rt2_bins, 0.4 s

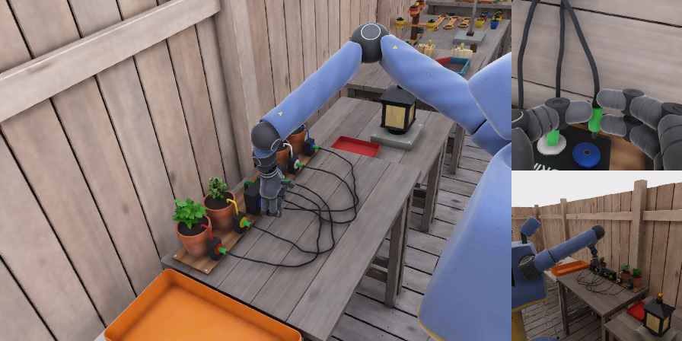R 742 70 907, 5 -17 -98, -33 93 -17, 4, tips 0 -15 157, 15 9 160, -15 14 160. Base. Camera -112 859 1913, 63 -52 -58, -70 -71 -12

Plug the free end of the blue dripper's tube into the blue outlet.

0 138 130 122 126 128 105 255 128 126 131 128 130 130 128 130 130 128 128 128
